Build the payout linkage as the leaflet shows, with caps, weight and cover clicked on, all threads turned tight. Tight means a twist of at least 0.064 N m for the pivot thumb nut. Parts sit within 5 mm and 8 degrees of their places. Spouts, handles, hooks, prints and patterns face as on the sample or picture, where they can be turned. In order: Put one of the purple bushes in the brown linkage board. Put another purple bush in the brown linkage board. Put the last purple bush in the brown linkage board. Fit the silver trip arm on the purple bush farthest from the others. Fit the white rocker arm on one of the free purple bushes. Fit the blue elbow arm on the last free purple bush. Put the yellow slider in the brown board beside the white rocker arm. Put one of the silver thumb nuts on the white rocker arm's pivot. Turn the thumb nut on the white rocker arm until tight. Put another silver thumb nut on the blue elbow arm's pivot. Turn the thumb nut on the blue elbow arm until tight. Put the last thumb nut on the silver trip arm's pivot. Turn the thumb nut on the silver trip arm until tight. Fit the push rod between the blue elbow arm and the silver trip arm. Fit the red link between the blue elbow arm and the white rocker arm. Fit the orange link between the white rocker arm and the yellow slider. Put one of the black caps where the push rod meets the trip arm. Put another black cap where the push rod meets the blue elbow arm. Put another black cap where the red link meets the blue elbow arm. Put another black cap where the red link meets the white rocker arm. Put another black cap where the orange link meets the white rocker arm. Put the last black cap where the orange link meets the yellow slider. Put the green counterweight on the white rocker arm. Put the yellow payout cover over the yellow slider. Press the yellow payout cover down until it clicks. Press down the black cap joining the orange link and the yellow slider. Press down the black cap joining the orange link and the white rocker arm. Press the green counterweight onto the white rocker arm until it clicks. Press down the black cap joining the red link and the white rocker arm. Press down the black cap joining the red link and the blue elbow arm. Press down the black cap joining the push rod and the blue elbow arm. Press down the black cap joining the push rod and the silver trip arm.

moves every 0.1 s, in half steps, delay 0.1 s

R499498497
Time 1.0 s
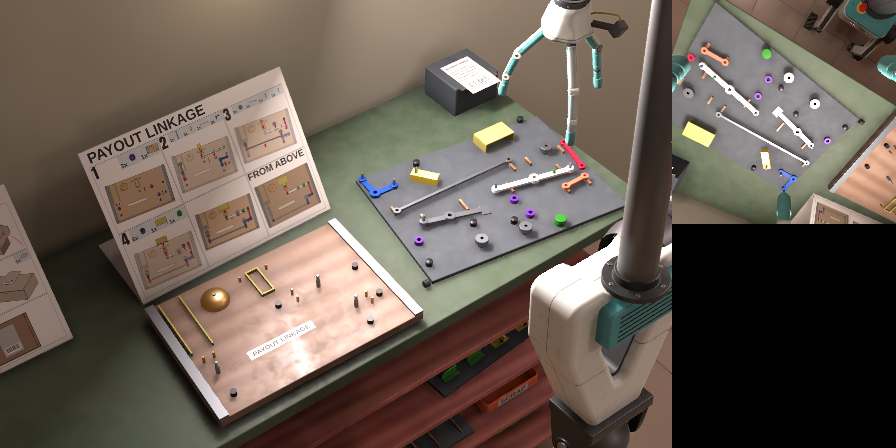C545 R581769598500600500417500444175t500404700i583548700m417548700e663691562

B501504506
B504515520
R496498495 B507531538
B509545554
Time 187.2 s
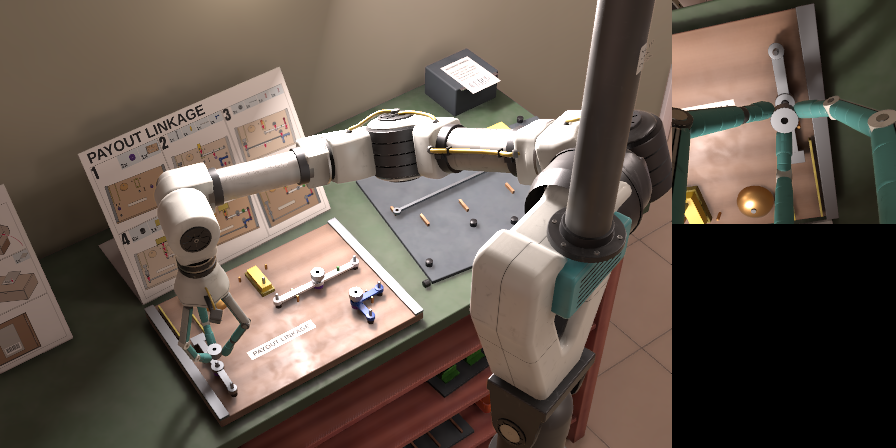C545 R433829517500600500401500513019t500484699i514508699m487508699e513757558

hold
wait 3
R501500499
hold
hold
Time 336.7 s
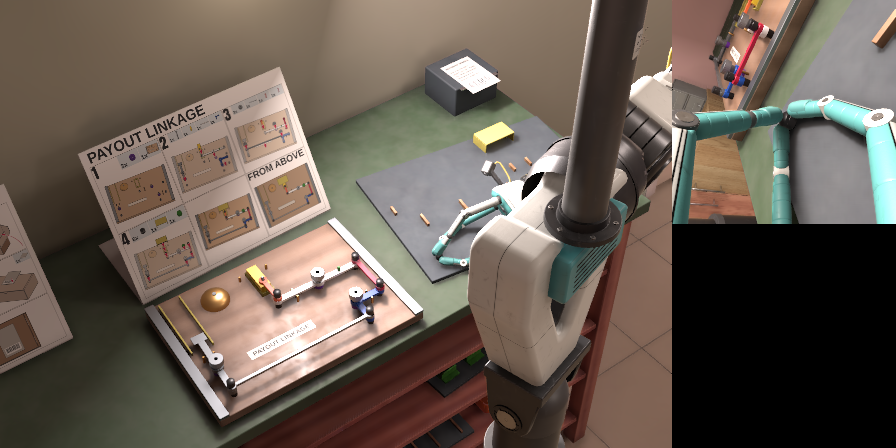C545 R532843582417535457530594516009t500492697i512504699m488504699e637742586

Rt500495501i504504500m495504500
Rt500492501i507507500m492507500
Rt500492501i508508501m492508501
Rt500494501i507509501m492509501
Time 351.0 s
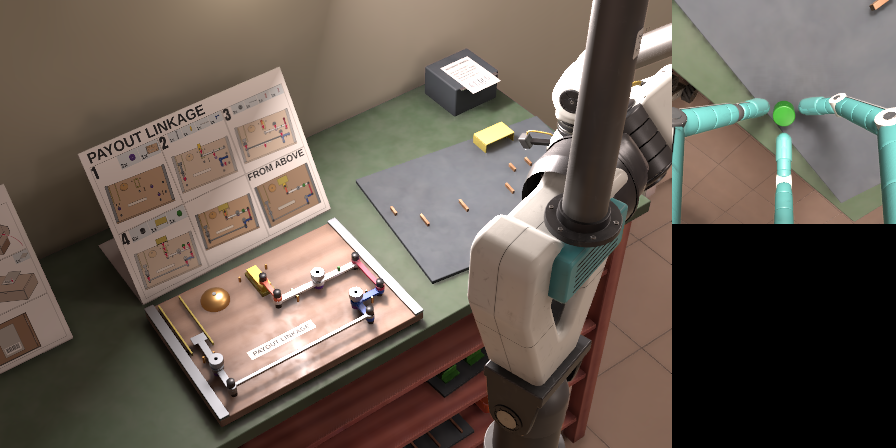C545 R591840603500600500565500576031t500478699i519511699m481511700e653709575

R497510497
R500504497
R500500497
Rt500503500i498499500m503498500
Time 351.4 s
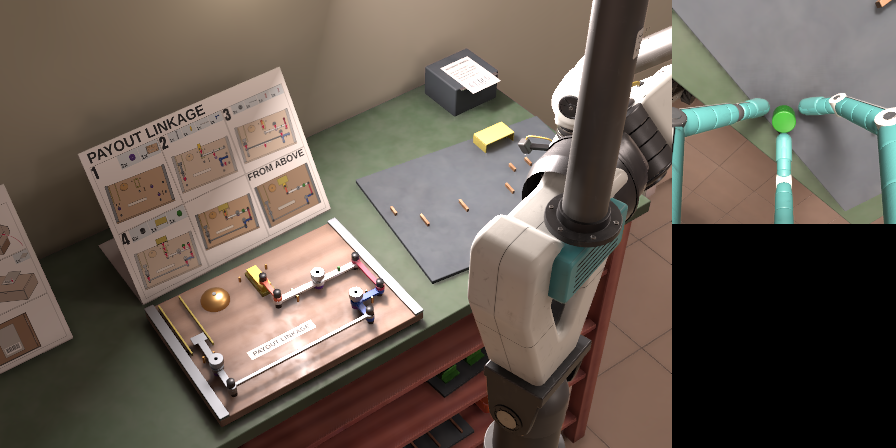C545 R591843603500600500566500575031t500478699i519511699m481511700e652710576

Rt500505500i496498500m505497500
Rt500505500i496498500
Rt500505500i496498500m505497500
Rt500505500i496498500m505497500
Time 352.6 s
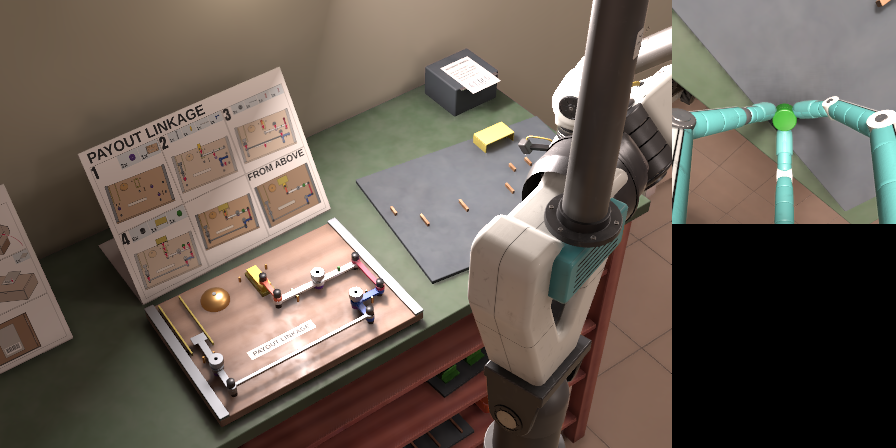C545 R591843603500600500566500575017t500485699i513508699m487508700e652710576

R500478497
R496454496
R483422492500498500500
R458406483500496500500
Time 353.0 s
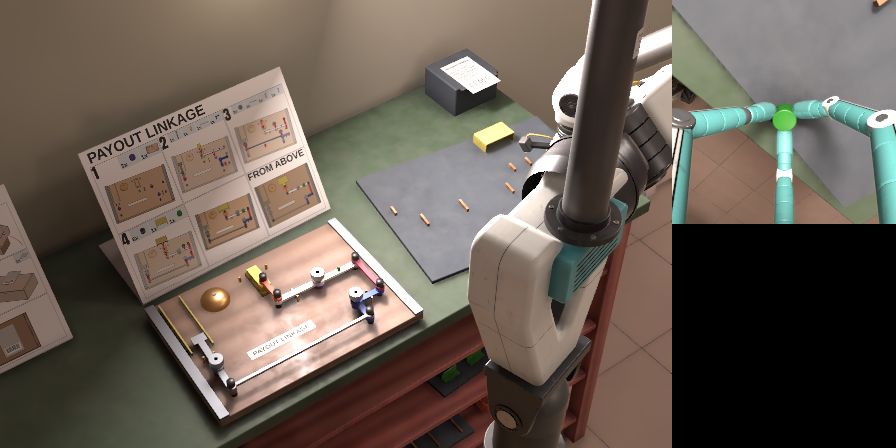C545 R592840603500600500566500575017t500486699i513508699m487508700e653709575

R420408471500494500500
R380426461500494500500
R352452453499494499500t500508498i490495497m511492496
R339474449499492499500t500509497i488494496m512491495
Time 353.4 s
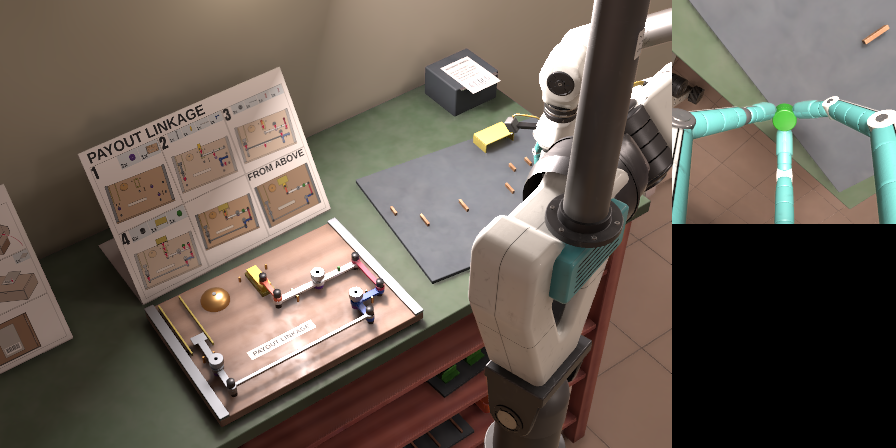C545 R584828601500600500564500577017t500486699i513508699m487508700e653707574

R333488447500492500500t500510497i487493495m514490494
R333494447500490500500t500509497i489494496m512491495
R333496444500490500500t500507498i491495497m510493496
R332498445500490500500e359606568
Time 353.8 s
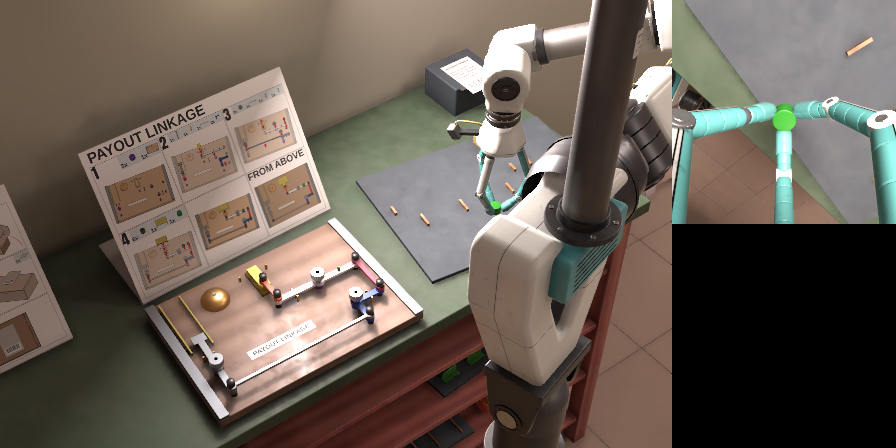C545 R554823592500600500560500580017t500486699i513508699m487507700e639725588

R332498445501490501500e347592557
R332496445501490501500
R333496444501490501500
R336498444501490501500
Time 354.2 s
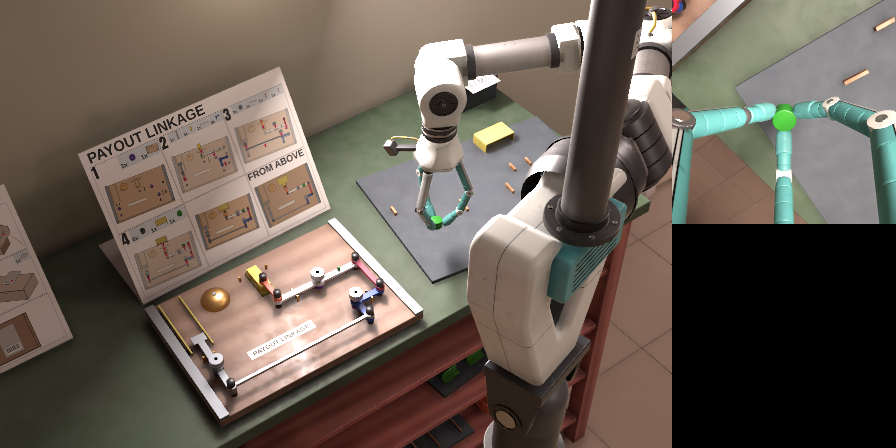C545 R530823585500600500556500583017t500485699i513508699m487507700e613742599

R340502445501492501500
R350506449501492501500
R371518456500492500500
R397530463501492501500
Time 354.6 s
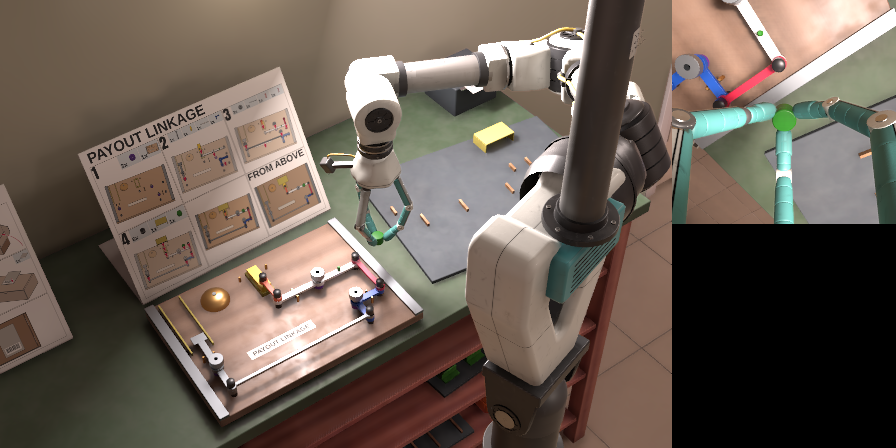C545 R503824576500600500551500586017t500485699i513508699m487507700e584752601

R431540474
R460540484500496503500
R483528492
hold
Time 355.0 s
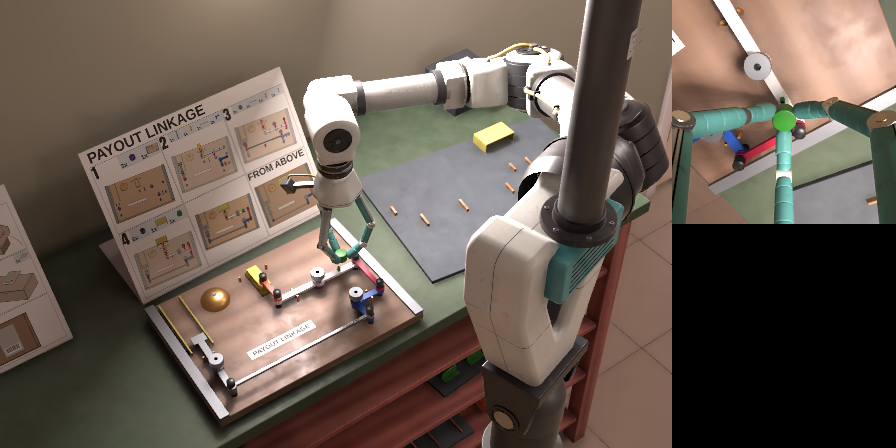C545 R485830570500600500548500588017t500485699i513508699m487507700e570757598

hold
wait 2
R500498497
hold
R503498497
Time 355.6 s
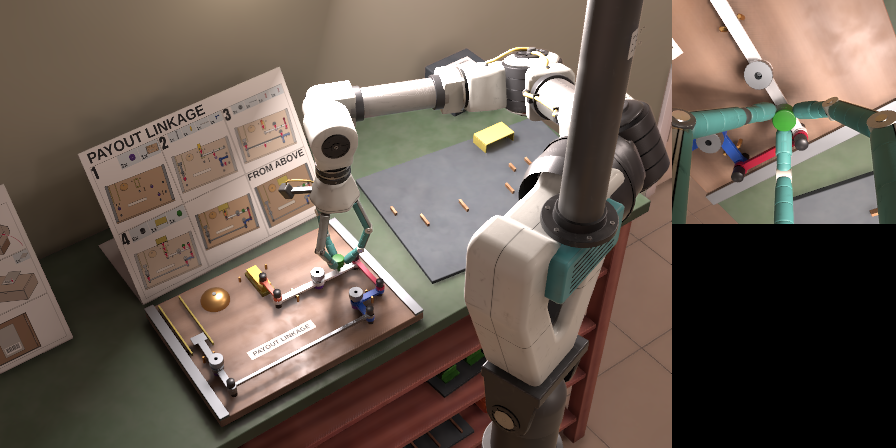C545 R485832570500600500547500588017t500485699i513508699m487507700e570758597

hold
R503498497
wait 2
R500500497i492494497m511493496
R498502496
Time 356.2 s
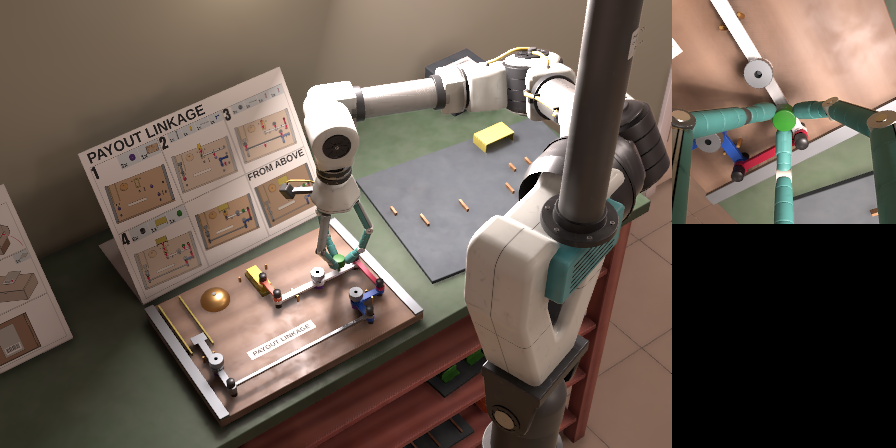C545 R485832570500600500547500588017t500485699i513508699m487507700e570758597

R498504496
R498508496
R500510497
R500512497
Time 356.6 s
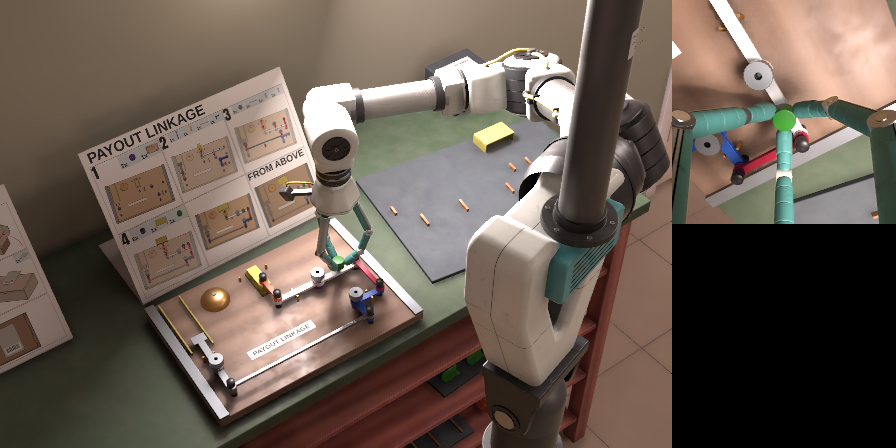C545 R485833570500600500547500588017t500485699i513507699m487507700e570758597

R500512497
R500510497
R500506497
R500502497
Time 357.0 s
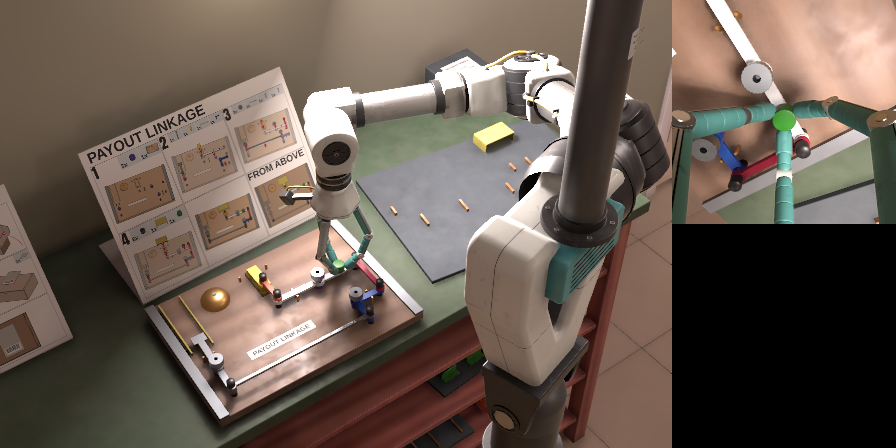C545 R485836570500600500547500588017t500485699i513507699m487507700e570759597

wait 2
Rt500505499i495497499m506495498
Rt500501500i499500500m501499500
Rt500499500i501500500m499500500
Rt500499500i501501500m499501500
Rt500498500i502501500m498501500
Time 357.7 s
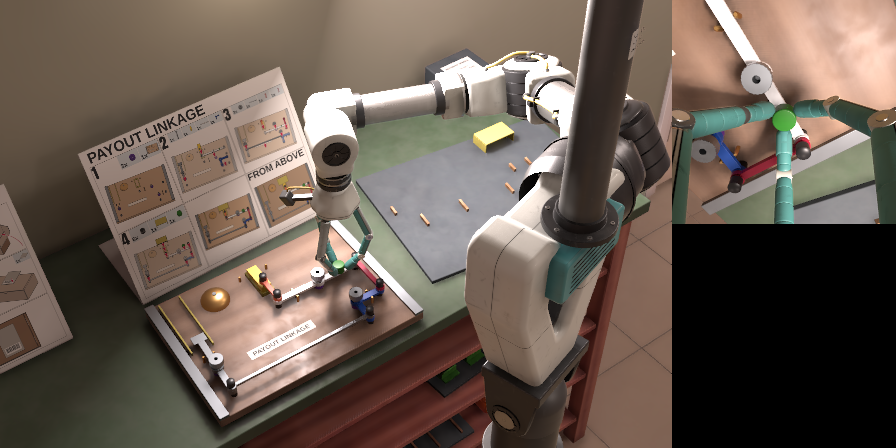C545 R485836570500600500547500588020t500484700i514508699m486508700e570760597

Rt500497500i502501500m498501500
Rt500497500i502501500m497501500
Rt500498500m497502500
Rt500499500i501501500
Rt500499500
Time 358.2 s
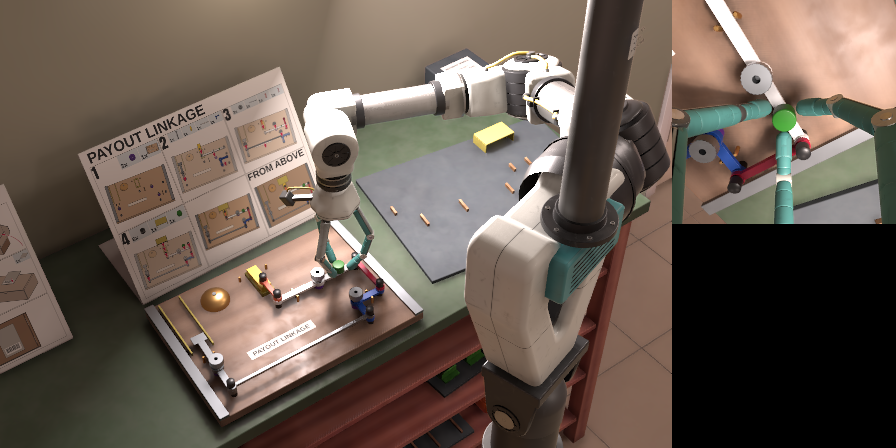C545 R485836570500600500547500588027t500480700i517510700m482510700e570760597

R500490497m500500499
R500468497
R507446507501504499500
R526430530501516499500
R551432562501528499500t500496500i504502500m496502500
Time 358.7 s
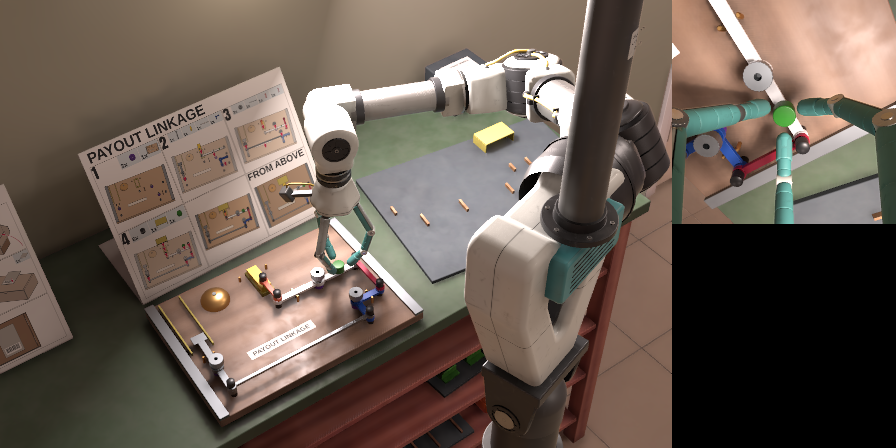C545 R485832570500600500548500588029t500479700i518510700m482511699e570758597

R578452595500542500500t500490500i509505500m492505500
R595472618500552500500t500486500i513508500m488507500
R605490627500560500500t500484500i514508500m486508500
R607496631500566500500t500484500i515509500m485508500
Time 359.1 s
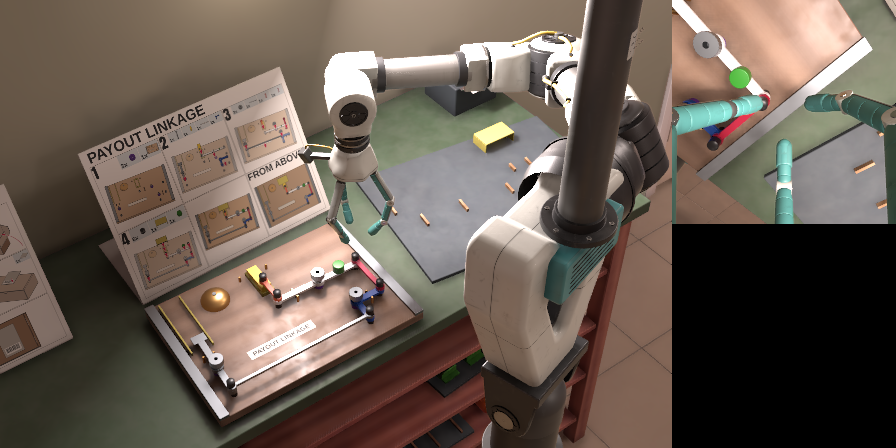C545 R495824584500600500564500577049t500469700i527515700m474515699e583752601

R607498631500572500500t500484500i515508500m485508500
R607496631500576500500
R607496631501580499500
R607496631501582499500i501501500
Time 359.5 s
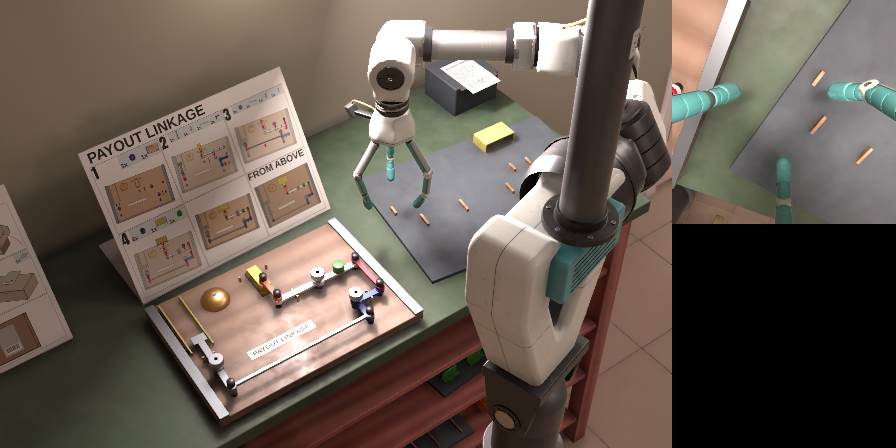C545 R513824606500600500589500546090t500448700i545525700m455525699e602746600

R608498633501584499500
R608498633500586500500
R608496633500586500500
R607496631501584499500
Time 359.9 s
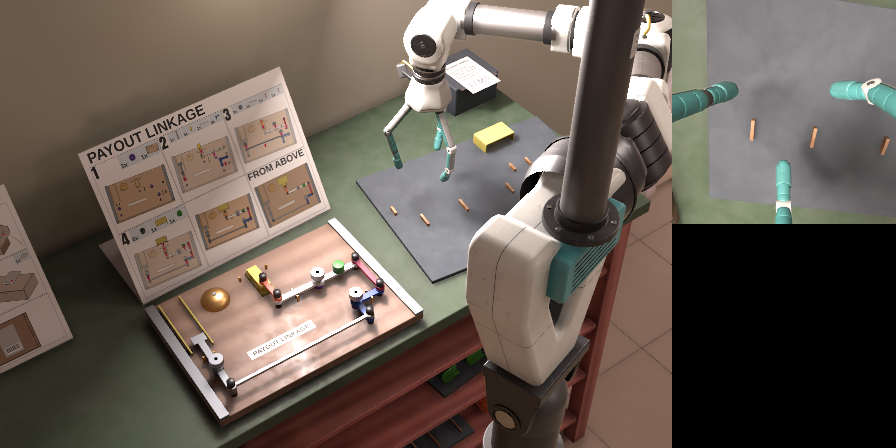C545 R528823625500600500600500506092t500447700i546526700m454526699e614741598

R607496631501580499500
R604502629501578499500
R603510624501574499500
R592522612501570499500
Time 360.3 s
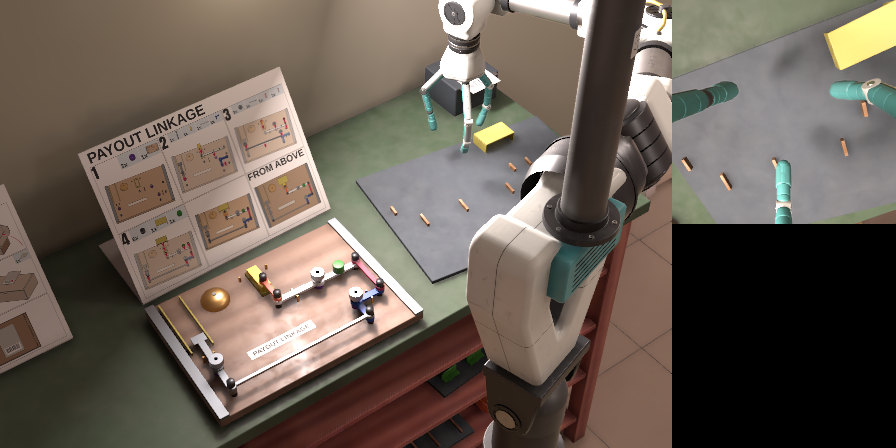C545 R548824650500600499589499454092t500447700i546526700m454526699e619739597

R578536593501562499500
R557544568503556500500
R535548539503548500500
R519540518504538498500
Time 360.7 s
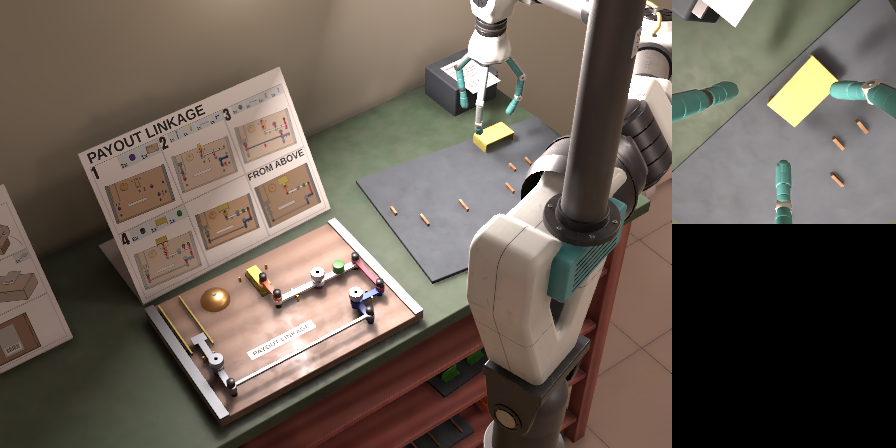C545 R562829668500600498566499425092t500447700i546526700m454526699e616741598

R507524504
R501510499501510499500
hold
R500496497
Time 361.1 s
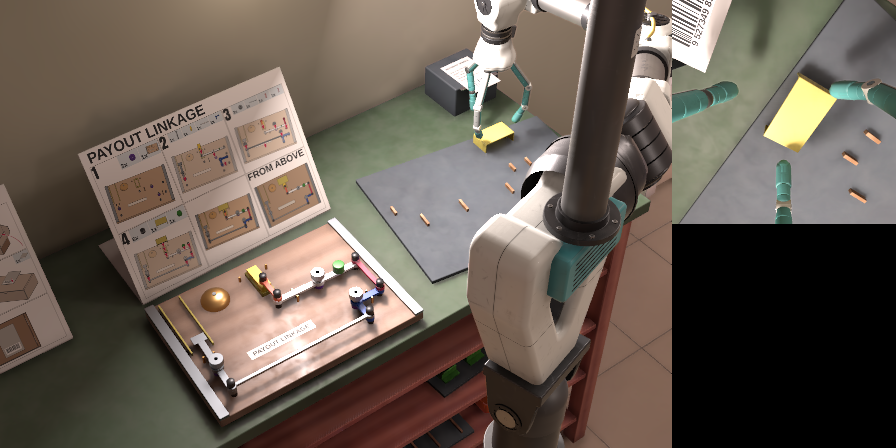C545 R564835671500600499552500415092t500447700i546526700m454526699e614743598

hold
R500496497
R500504497
R498516496503500500500
R498524496
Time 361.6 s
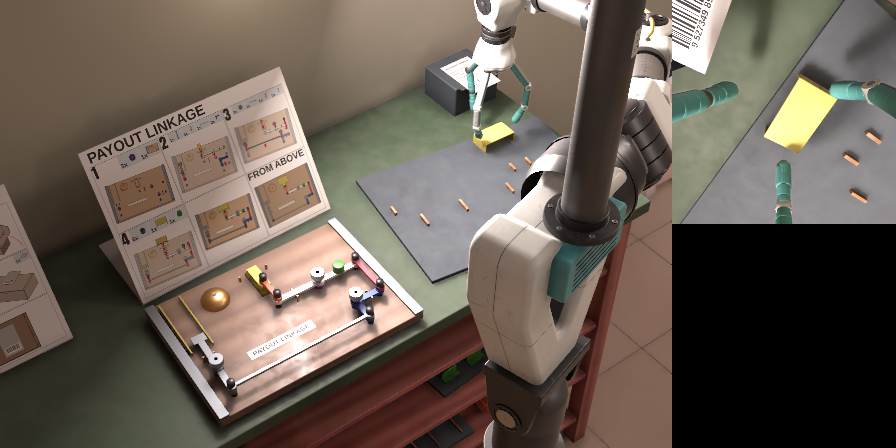C545 R564835671500600499552499415092t500447700i546526700m454526699e614743598

R500528494
R501524496
R500518497
R500510497
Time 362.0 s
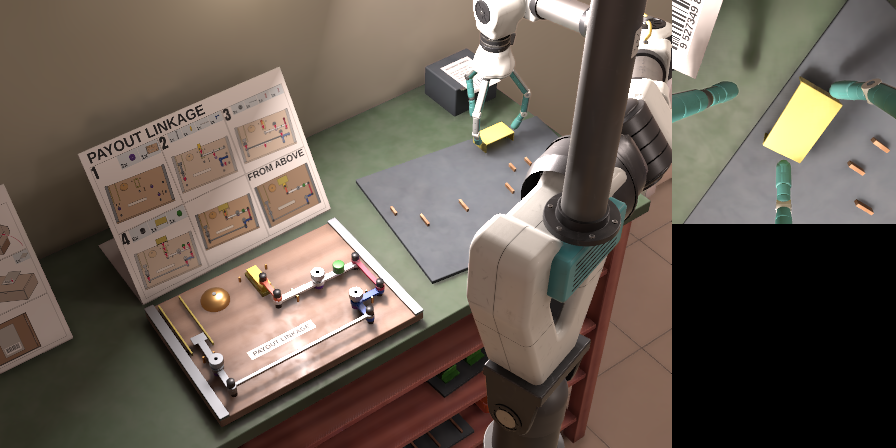C545 R564839671500600500552500415092t500447700i546526700m454526699e613745598

R498504496
hold
Rt500501500i499499500m502499500
Rt500505500i496498500m505498500
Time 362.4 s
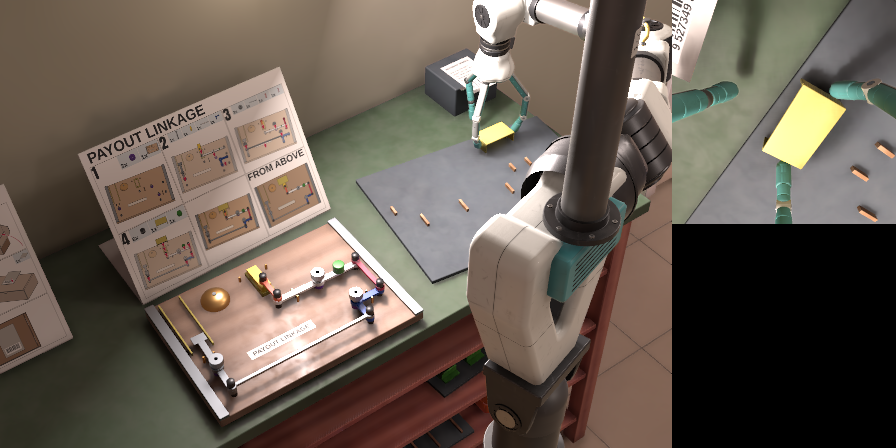C545 R564841671500600500552500415092t500447700i546526700m454526699e613746598

hold
Rt500505500i496498500m504498500
Rt500502500m503498500
Rt500506499i490495499m510494499
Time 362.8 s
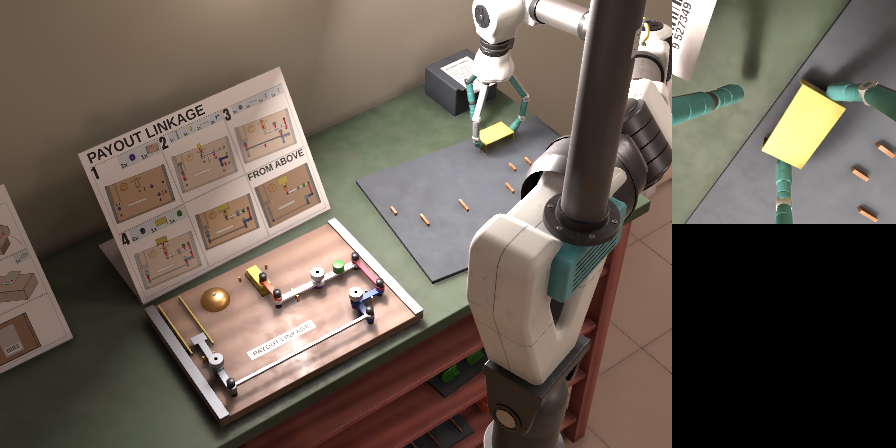C545 R564841671500600500552500415084t500453700i543525700m458524699e613746598

Rt500512498i482490497m517490497
Rt500513498i479489497m521490497
Rt500495501i497502500m502504501
R501496496i497506501
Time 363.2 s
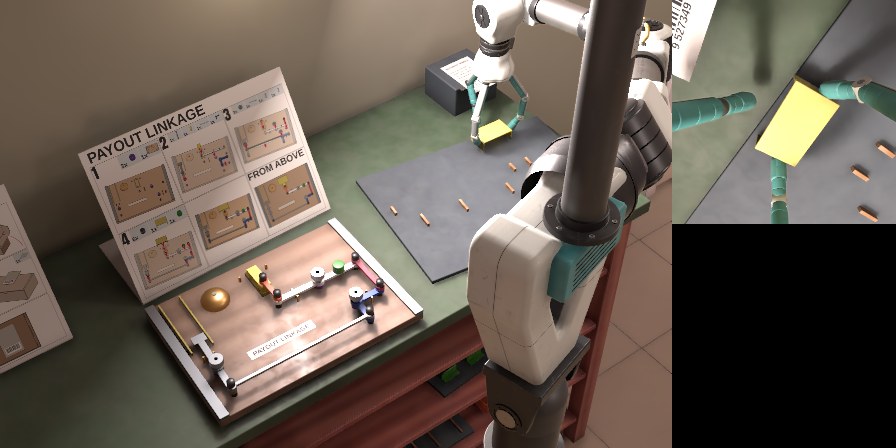C545 R564841671500600500552500415069t500466698i541518699m460517699e613746598

Rt500491501i497506500m503507500
Ri496503500
Ri495501500
Rm505500500
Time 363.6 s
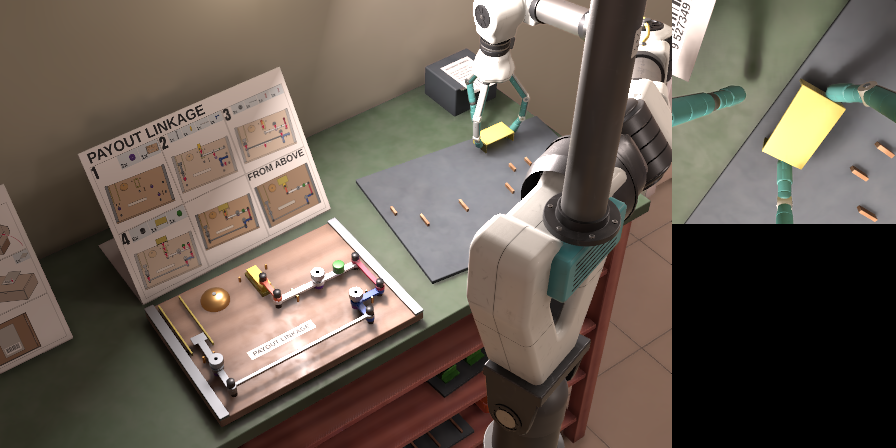C545 R564841671500600500552500415083t500455699i542525700m458525700e613746598

Ri494498499
Rm506498500
Ri494497499
Ri494498499m507497499
R500494497i493498499m508497499
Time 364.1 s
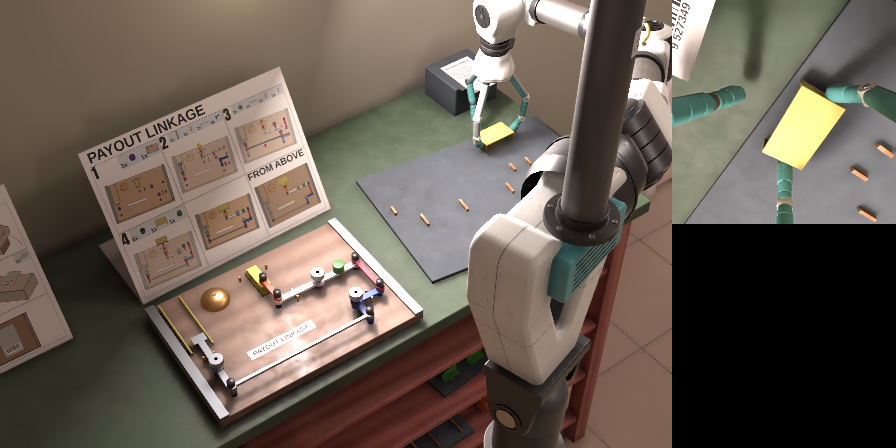C545 R564841671500600500552500415082t500455699i541524700m458525700e613746598

Rm508497499
Ri492498499m508497499
Rm509497499
Ri492498500
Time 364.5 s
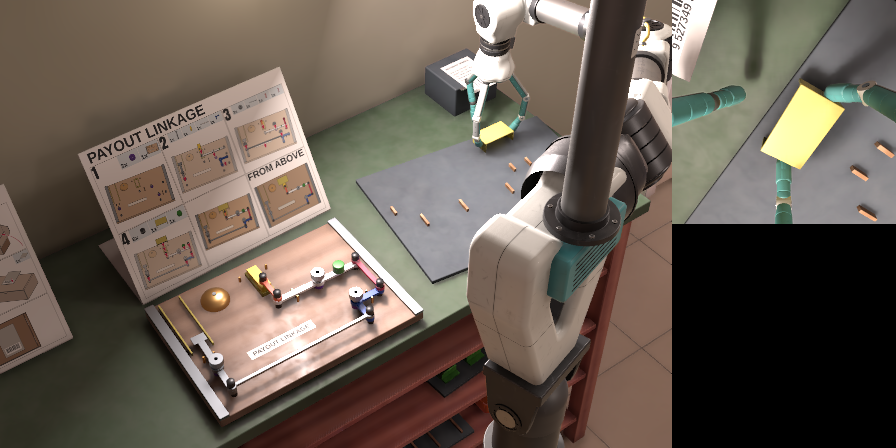C545 R564841671500600500552500415081t500455699i541524699m458523699e613746598

Ri491498500m510498500
R500488494
R500470494i490497499
R494442492m510498499
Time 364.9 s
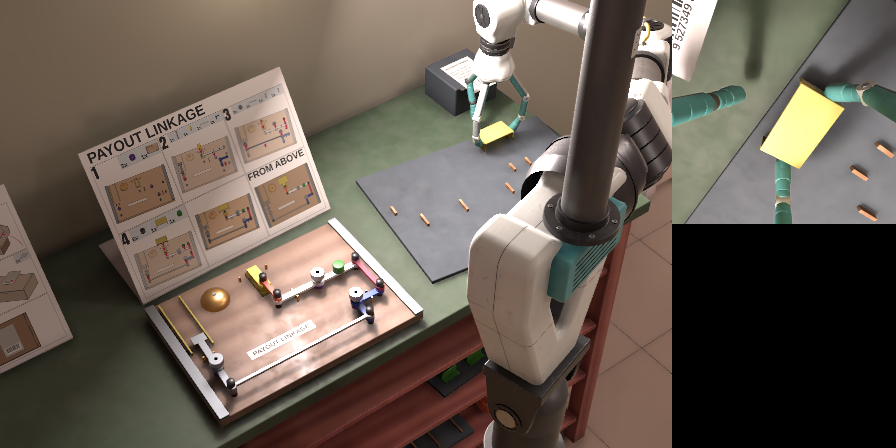C545 R564841671500600500552500415081t500455699i542523700m459523700e613745598

R483414484i489497499m511498499
R461400466
R426406438i488498499
R396426415m512498499e490482507
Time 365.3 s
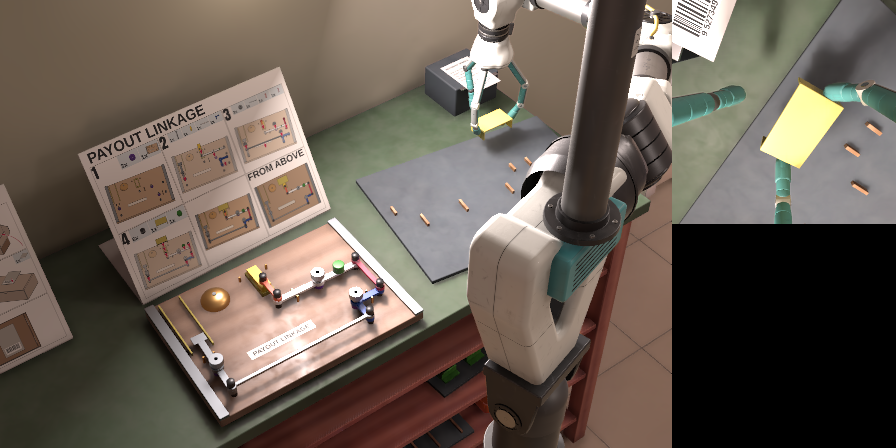C545 R563832670500600501552500415080t500455699i541523700m459523700e616741598

R373452399
R364472393i487498499
R361486388m513498498
R361492388499498501500
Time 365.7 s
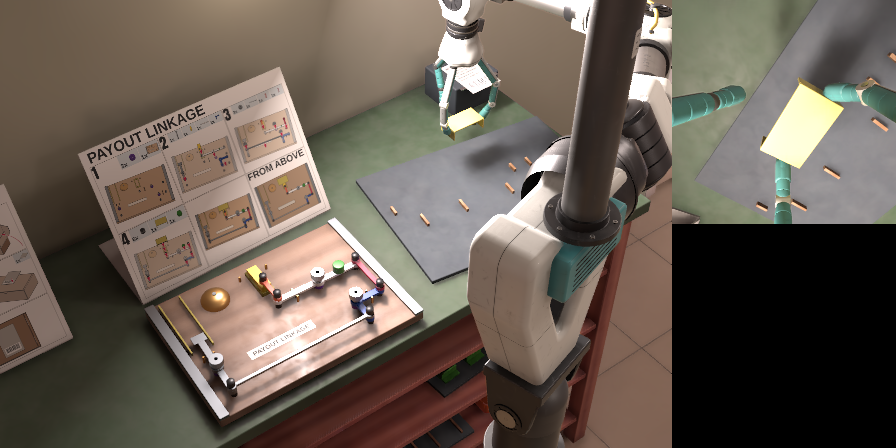C545 R543820654500600501552501415080t500455699i541523700m459523700e614739599

R361496388i486498499
R361498388m513499498
R361498388
R361496388i485498498m514498498
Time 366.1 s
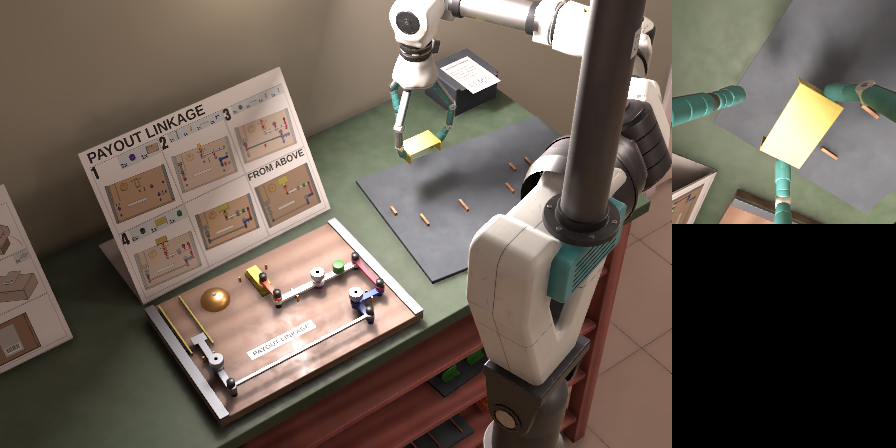C545 R520820637500600501553501415080t500455699i541523700m459523699e602744601

R362496389
R362496389500498500500m515498499
R362496389i484498499
R362498389
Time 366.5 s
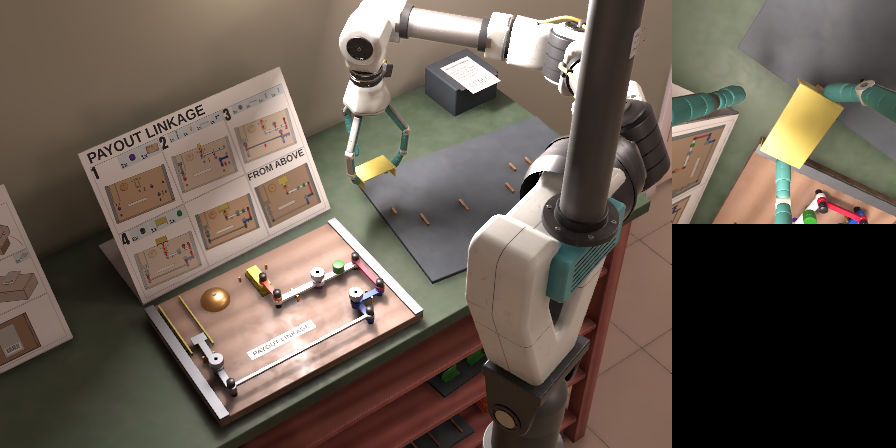C545 R497820619500600501553500415080t500455699i541523700m459523699e585749602

R362498389i484498498
R361498388i484498498m516498498
R361500388i483498498m517498498
R364504391500498500500
